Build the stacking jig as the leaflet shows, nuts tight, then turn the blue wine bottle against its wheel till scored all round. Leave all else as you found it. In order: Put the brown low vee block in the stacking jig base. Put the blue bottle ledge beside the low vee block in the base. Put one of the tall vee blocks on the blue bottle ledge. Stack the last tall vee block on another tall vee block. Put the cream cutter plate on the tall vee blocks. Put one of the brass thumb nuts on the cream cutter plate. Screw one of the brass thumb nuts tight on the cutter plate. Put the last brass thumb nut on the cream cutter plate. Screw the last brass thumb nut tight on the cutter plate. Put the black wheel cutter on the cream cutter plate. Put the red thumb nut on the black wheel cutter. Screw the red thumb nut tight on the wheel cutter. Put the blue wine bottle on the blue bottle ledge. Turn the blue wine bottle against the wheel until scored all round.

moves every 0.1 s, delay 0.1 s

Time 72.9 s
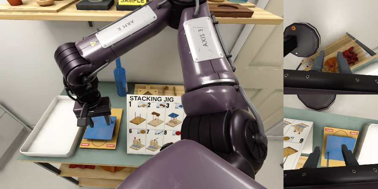C547 R460614319500600499401500483052e525517338 L392623239500600501425500566030e392528169 E451546

R508503558501507500500
R510505558501509500500
R517509554501512500500
R525514549500515500500e517519508
R534520541500520500500
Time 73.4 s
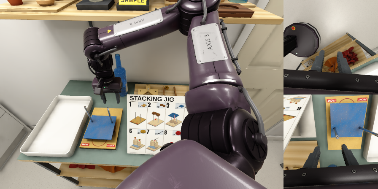C547 R466617351500600500400500501052e535523342 L392623239500600501425500566030e392528169 E451546

R541525532501524500500e530527506
R546528522501526500500e537529503
R549528515501527500500
R551525513501529500500e538530495
R552522514501532500500
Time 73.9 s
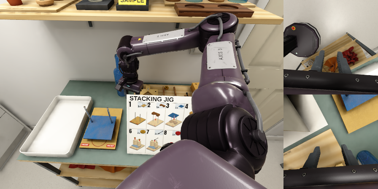C547 R490632365500600500412500547052e554537344 L392623239500600501425500566030e392528168 E451546

R553517516500534500500
R555512517500536500500
R555506519500538500500
R555503520500539500500
R555501520501539499500
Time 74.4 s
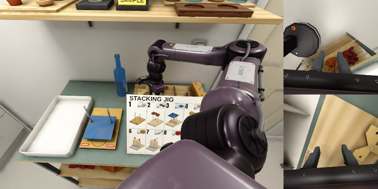C547 R519640376499600500462500593052e576552335 L392623239500600501425500566030e392528169 E451546

R555499521501540499500e517508485 Le499501502
R555498521500540500500e514501490
R555499521500540500500
R554499521500540499500
R554498521500539499500
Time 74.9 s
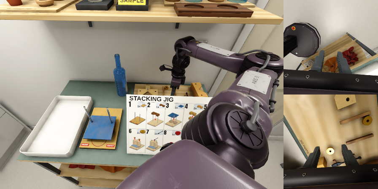C547 R550640388499600500537500593052e586557327 L392623239500600501425500566030e391529169 E451546

R555498521501539500500
R554499521501540500500
R554499521500540499500
R553500520500538499500
R548506518500535500500
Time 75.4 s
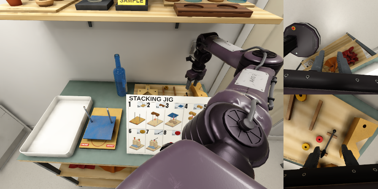C547 R580640400500600500591500541052e584556328 L392623239500600501425500566030e391529169 E451546

R540512516501530499500
R523514510501517499500
R507514503
R501508499
R500502498
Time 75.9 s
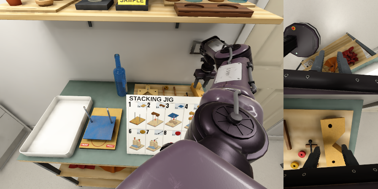C547 R594647406500600500600500506052e572556337 L392623239500600501425500566030e391529168 E451546

hold
R499499498500500500500
hold
hold
hold
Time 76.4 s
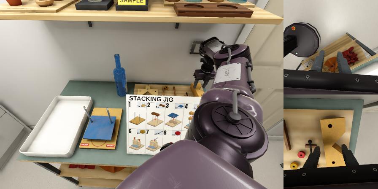C547 R594647406500600500600500506052e572556337 L392623239500600501425500566030e391529168 E451546

hold
R499498498
R498497497
hold
hold
R500499498
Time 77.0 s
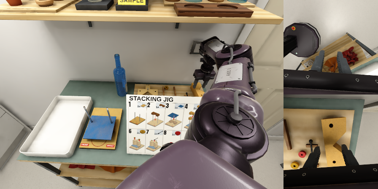C547 R593647406500600500600500507052e573556337 L392623239500600501425500566030e391529169 E451546

hold
R500500498
R500505498
R499511498501500499500
R499516498
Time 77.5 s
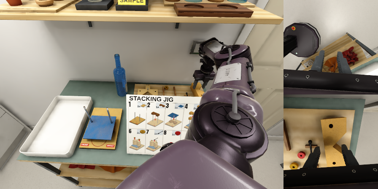C547 R593649406500600500600500507052e572556337 L392623239500600501425500566030e391529169 E451546

R500517498
R499514498
R499509498
hold
R500499498
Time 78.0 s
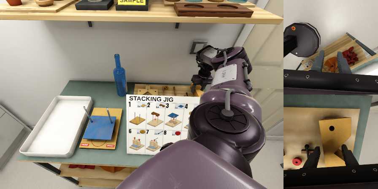C547 R593657406501600500600499506052e572559337 L392623239500600501425500566030e391529168 E451546

hold
R500499498
R500499498500500500468
hold
hold
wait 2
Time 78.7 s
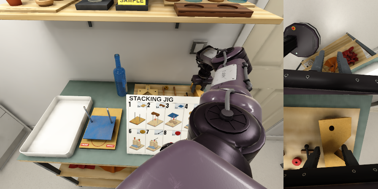C547 R593657406501600500600499507049e572559337 L392623239500600501425500566030e391529168 E451546

hold
hold
hold
R500495499
R500484499
R496472497500497500500
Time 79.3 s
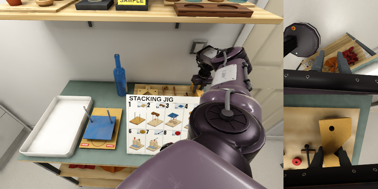C547 R593656406501600500600499507032e571559337 L392623239500600501425500566030e391529168 E451546

R484463492500488500500
R470464488500476501500
R456478484500464501500
R447492482500456500500
R443497482500453500500
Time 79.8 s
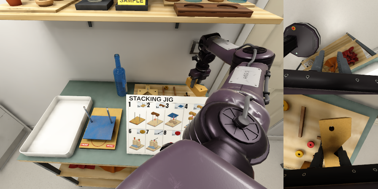C547 R581642402500600501592500540031e582555330 L392623239500600501425500566030e391529169 E451546

R443498482500453500500
R444498481500454500500
R444497481500454500500
R444497481500453501500
R444498481500453501500
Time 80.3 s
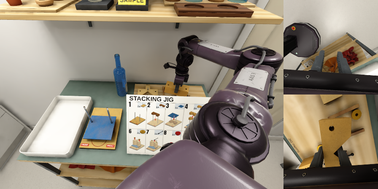C547 R550641392500600501526499597031e584555329 L392623239500600501425500566030e391529168 E451546

R444498481500454500500
R443497482500453500500
R444497482500453500500
R445498481500454500500e470495519 Le499501502
R445498481500454501500
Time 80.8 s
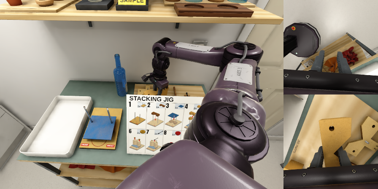C547 R519641383500600500440500580031e574554336 L392623239500600501425500566030e392529169 E451546

R444496482500453501500
R445496481500453500500
R445493480500452500500e457491514 Le499501502
R449487479500451500500e458483511 Le500498502
R454478479500451501500e462475506
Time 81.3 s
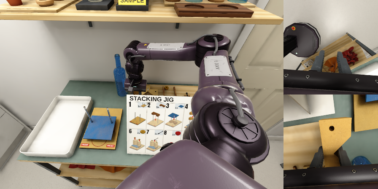C547 R489640373500600499400500501031e554551345 L392623239500600501425500566030e392529168 E451546

R460470477500450501500e467471502
R467462476500451501500e471471499
R472456475500452500500e475469496
R476453475500453500500e477465492
R475453475500455500500e476462488
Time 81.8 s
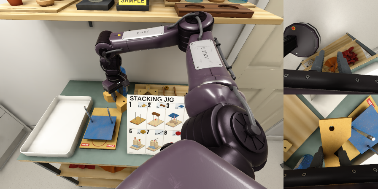C547 R468623361500600499440499420031e538535346 L392623239500600501425500566030e392529168 E451546

R471459473500461500500e472465486
R463474470500475500500e464477488
R461490471500489500500e460490491
R472503481e470499495
R486509491
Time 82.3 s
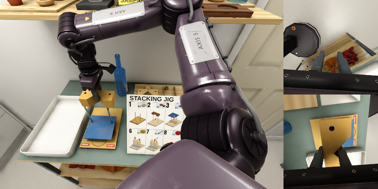C547 R450606346501600500495500400031e522521340 L392623239500600501425500566030e392529169 E451546

R497506497
hold
hold
hold
hold
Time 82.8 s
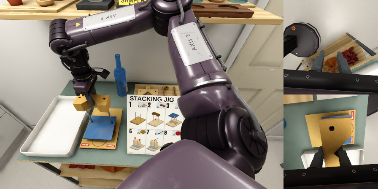C547 R446609344500600500495500400031e518521339 L392623239500600501425500566030e392529168 E451546

hold
R502499500
R502500501
hold
hold
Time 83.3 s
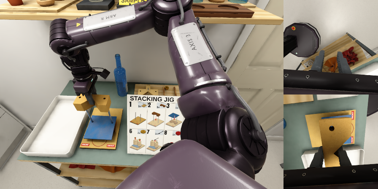C547 R446609344501600500495500400031e519522340 L392624239500600501425500566030e392529169 E451546

R502499499500499500500
R502503498500498501500
R502506497500498501500
R502505498
R502503500
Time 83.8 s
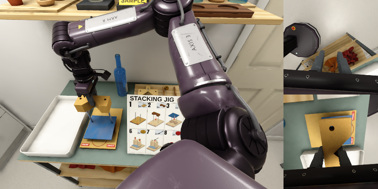C547 R447611344500600500497500400031e519523340 L392624239500600501425500566030e392529169 E451546

hold
R501500500
R500500499
hold
R501499498
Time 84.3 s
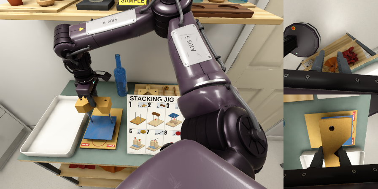C547 R447613344500600500497500400031e519523340 L392624239500600501425500566030e392529169 E451546

R501500498
R502503498
R502506499
R503507499
R503506499
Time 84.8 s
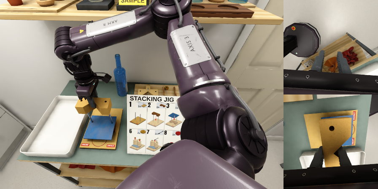C547 R447615344500600500497500400031e519524341 L392624239500600501425500566030e392529169 E451546

R501503499
R500501500
R500500499
R502500497
R502500499
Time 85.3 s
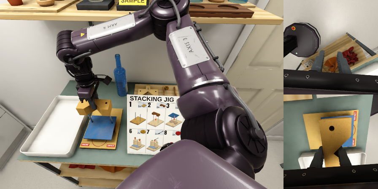C547 R447617344500600500497500400031e518525341 L392624239500600501425500566030e392529169 E451546

R502501500
R502502500
R501504499
hold
R501504499
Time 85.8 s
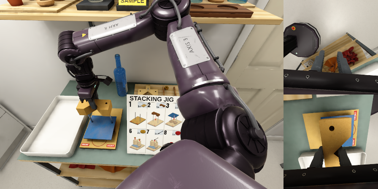C547 R446617344499600500497500400031e519526342 L392624239500600501425500566030e392529169 E451546

hold
hold
R501500499
R501496499
R502494499
